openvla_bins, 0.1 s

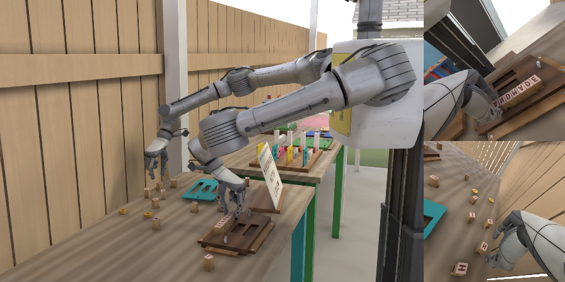R -221 136 1651, 1 98 21, -58 17 -79, 25, tips 14 22 133, 17 79 135, 7 47 80, -11 44 71. L 63 229 1294, 1 98 21, -92 -7 38, 7, tips 16 -34 134, 17 -65 136, 7 -49 67, -11 -46 60. Base. Camera 543, -1 -98 -21

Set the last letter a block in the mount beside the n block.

128 128 128 128 128 128 62 128 128 128 128 128 128 128 128 128 128 128 128 128 129 128 128 128 128 0 128 128 128 128 128 128 128 128 128 128 128 128 128 128 128
